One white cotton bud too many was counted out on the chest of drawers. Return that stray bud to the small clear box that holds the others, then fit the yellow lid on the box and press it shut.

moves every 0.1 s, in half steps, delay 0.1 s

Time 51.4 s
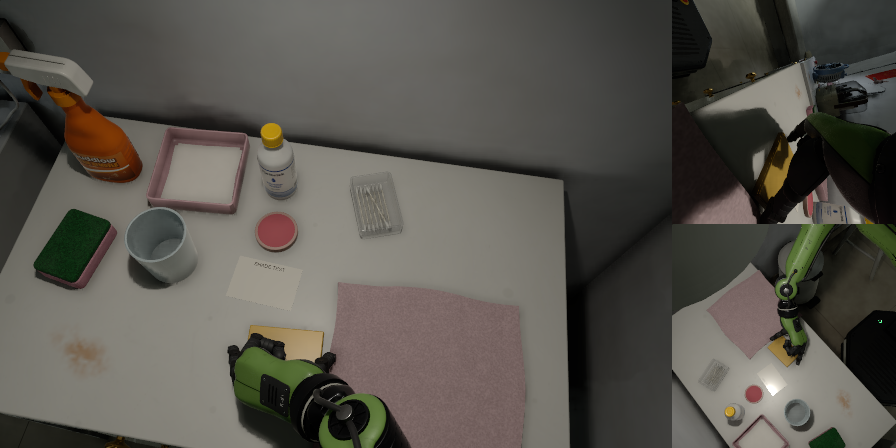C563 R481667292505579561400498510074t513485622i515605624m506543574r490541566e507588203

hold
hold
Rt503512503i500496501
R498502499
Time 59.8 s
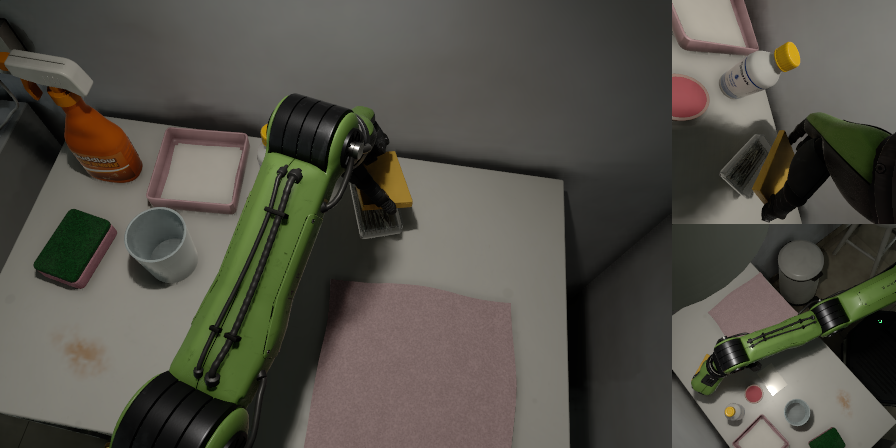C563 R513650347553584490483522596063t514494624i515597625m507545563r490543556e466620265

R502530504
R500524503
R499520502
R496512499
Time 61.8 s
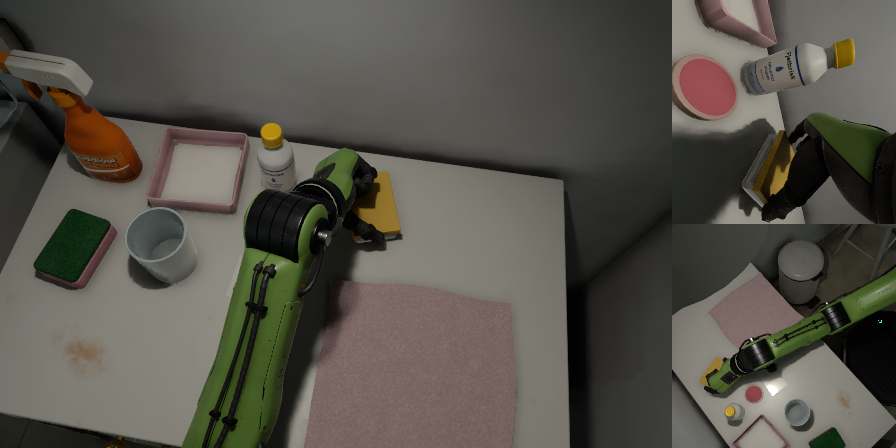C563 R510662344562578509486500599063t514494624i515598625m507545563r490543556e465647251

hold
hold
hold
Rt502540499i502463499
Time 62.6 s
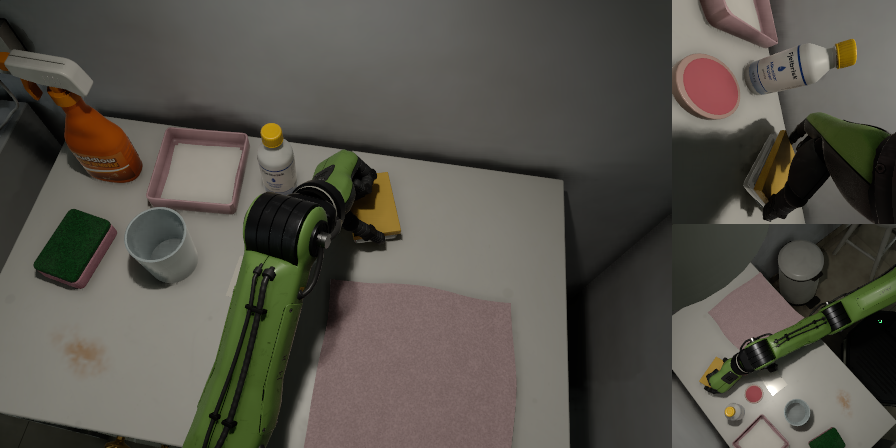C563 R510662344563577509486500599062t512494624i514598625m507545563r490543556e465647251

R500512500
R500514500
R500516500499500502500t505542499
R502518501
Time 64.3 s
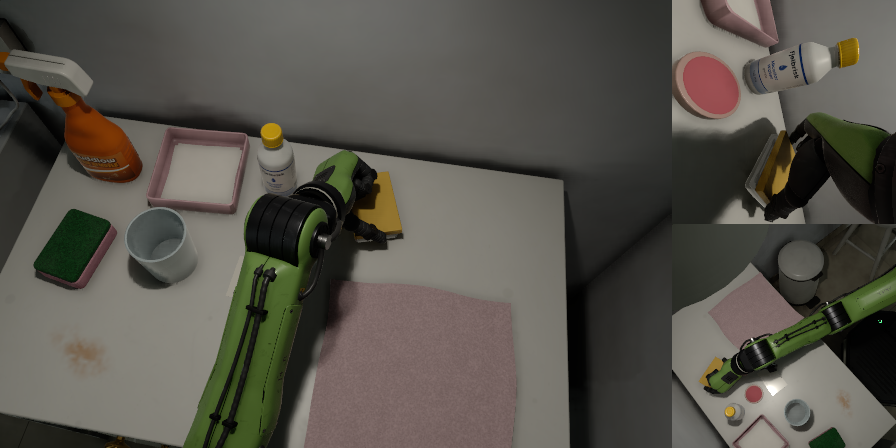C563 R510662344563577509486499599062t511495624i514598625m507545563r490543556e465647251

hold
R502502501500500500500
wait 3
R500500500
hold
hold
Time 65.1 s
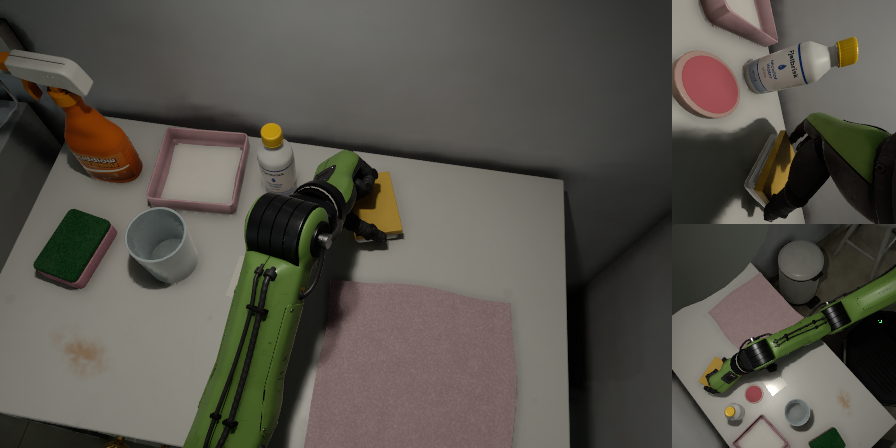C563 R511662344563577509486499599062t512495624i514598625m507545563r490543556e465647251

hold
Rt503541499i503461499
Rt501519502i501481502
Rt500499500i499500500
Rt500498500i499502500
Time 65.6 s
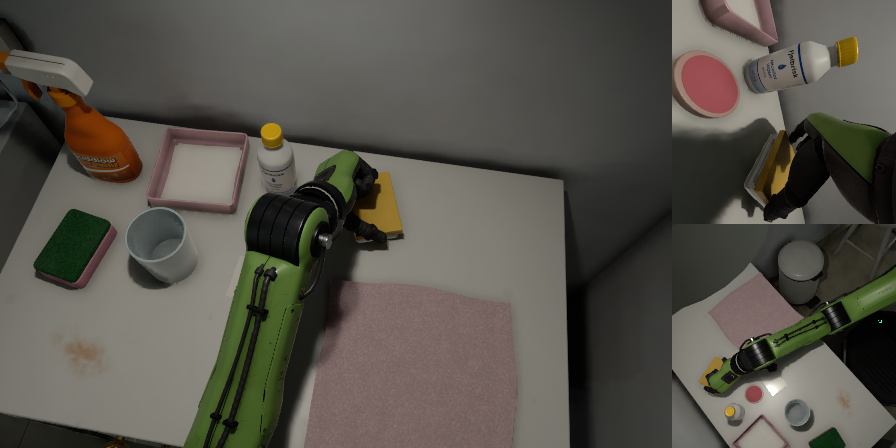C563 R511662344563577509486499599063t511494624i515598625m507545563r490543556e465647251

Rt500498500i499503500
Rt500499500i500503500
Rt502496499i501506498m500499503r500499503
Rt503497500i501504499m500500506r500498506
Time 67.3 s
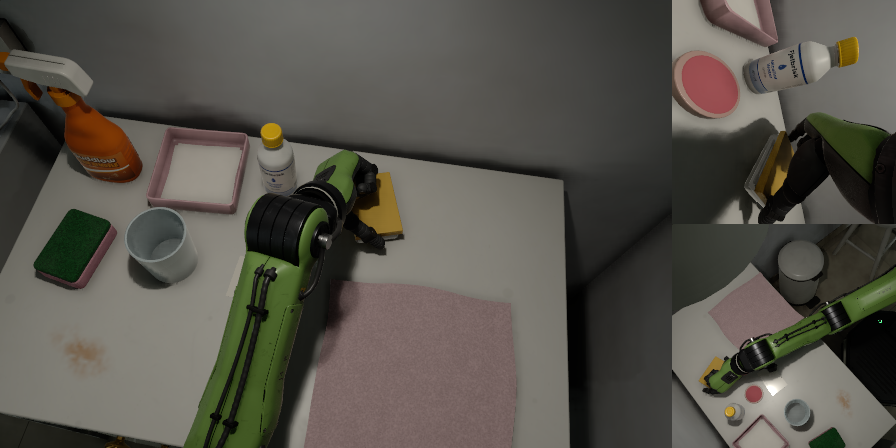C563 R510662344563577509486499599072t515488623i515606623m506543574r490540566e465647251

R494478495502504504500
R493464489502504504500
R491450482500504503500
R486436476
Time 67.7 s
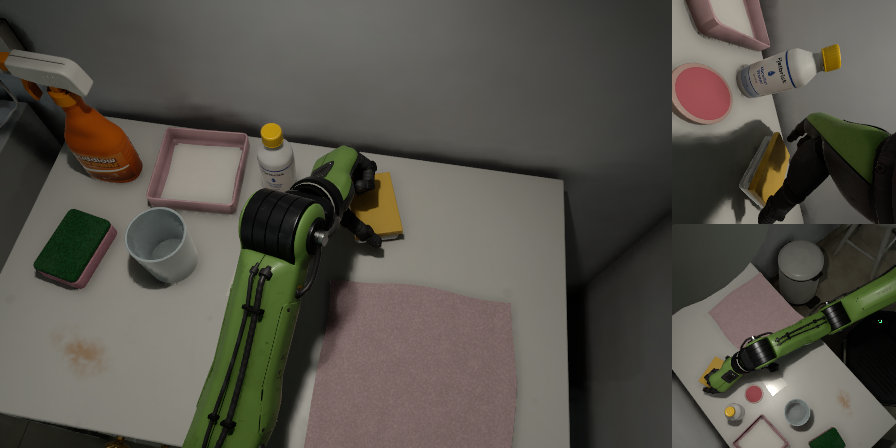C563 R509658343561579509489498599072t515488623i515606623m506543574r490540566e465647251

R485436472498500499500
R486446473498498496500
R488462480498498496500
R493478486497498497500
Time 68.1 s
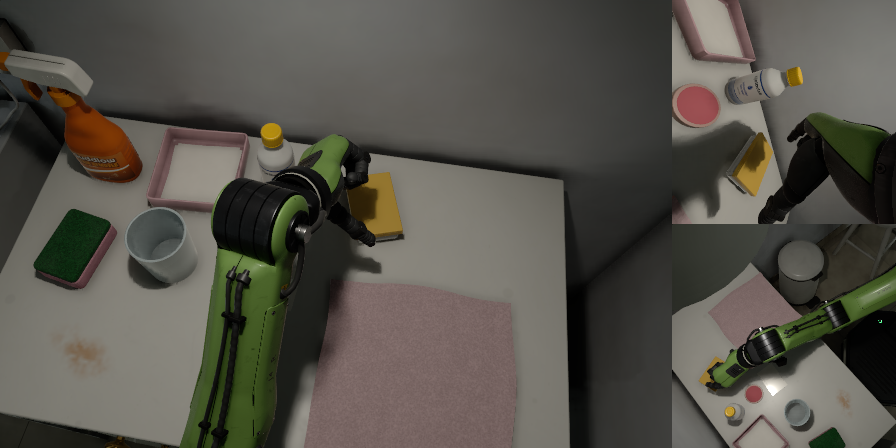C563 R506644337562578508489498599072t515488623i515606623m506543574r490540566e466646251

R497488495
R500494497
hold
hold
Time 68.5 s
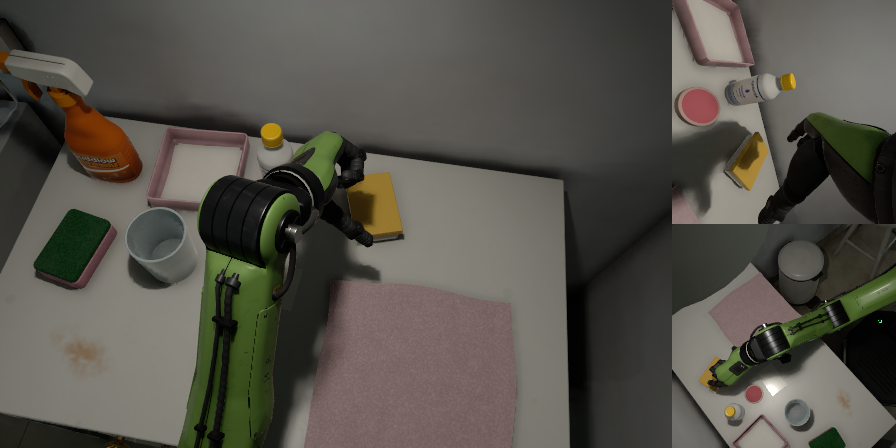C563 R505641335563577508488500599072t515488623i515606623m506543574r490540566e466645252

R500500500
hold
hold
hold
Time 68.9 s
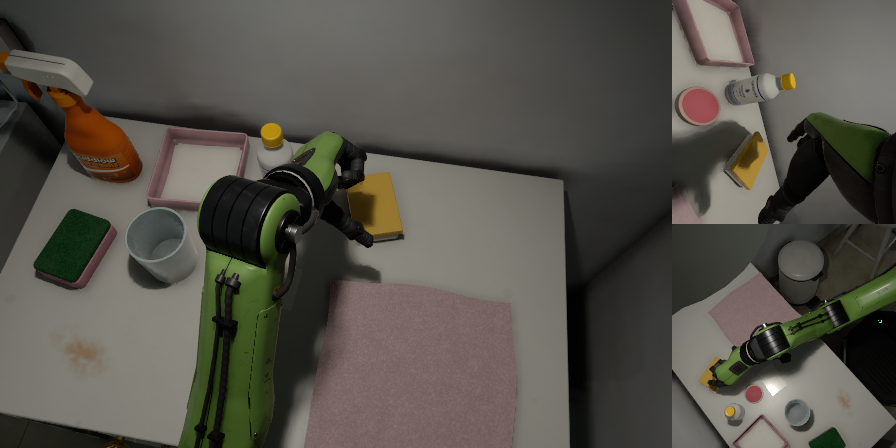C563 R505641335563577508488500599072t515488623i515606623m506543574r490540566e466645251

hold
hold
hold
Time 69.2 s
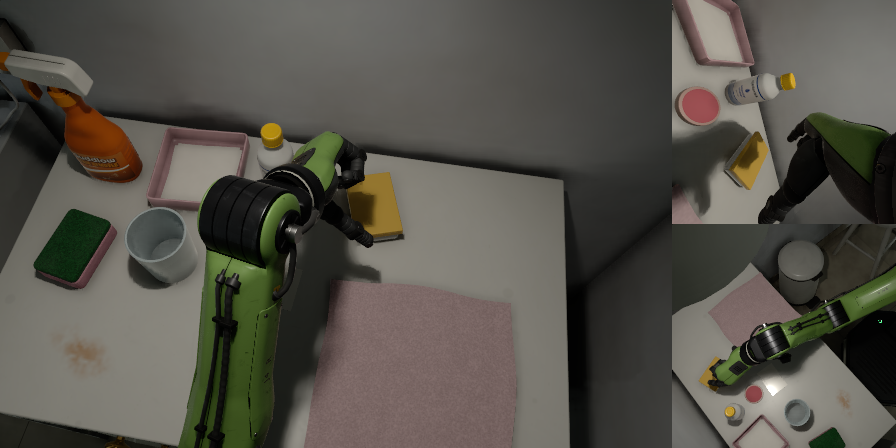C563 R505641335563577508488500599072t515488623i515606623m506543574r490540566e466645252

hold
hold
hold
hold
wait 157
done
